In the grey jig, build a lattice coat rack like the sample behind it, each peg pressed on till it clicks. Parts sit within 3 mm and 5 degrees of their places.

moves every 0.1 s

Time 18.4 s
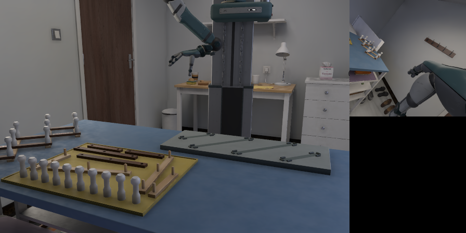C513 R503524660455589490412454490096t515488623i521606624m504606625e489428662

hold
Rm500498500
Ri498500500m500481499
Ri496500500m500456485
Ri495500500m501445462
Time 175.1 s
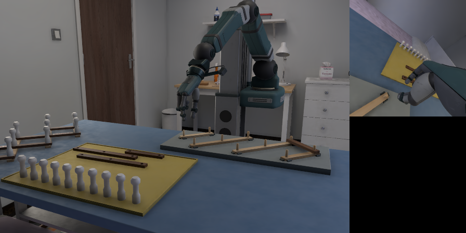C513 R505553500503600497434500425017t515525624i515569626m507544574e568460587

B424497536
B425497535
B426497534
B427498533
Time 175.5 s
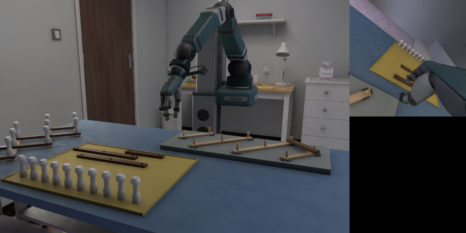C513 R490553503503600497442500418017t515525624i515569626m507544574e544460596

B429498533
B431498533
B435498532
B438498529
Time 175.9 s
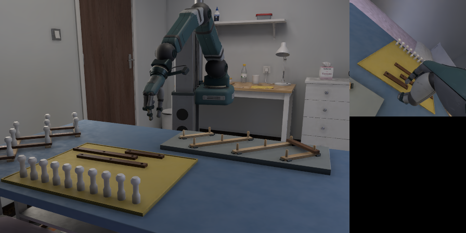C513 R476553504503600498450500413017t515525624i515569626m507544574e521460602

B441498528
B445498526
B449498524
B452499522
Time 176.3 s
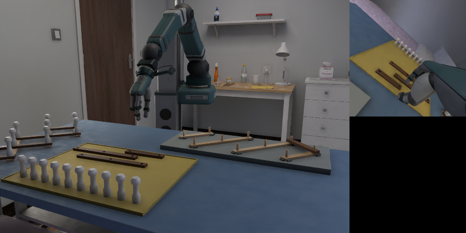C513 R466553503504600498458500409017t515525624i515569626m507544574e502460605

B457499519
B461499518
R500500500 B466499517
B471499513
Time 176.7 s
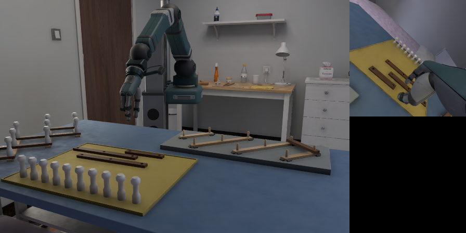C513 R457553503504600498463500407017t515525624i515569626m507544574e488460606

B476499510
B481499508
B486499506
B491499504
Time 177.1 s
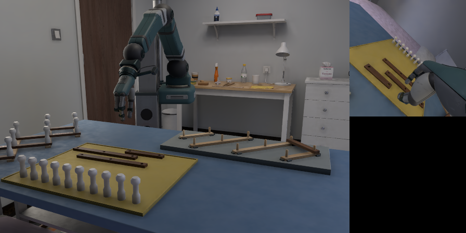C513 R453553502504600498465500406017t515525624i515569626m507544574e481460606

hold
hold
hold
hold
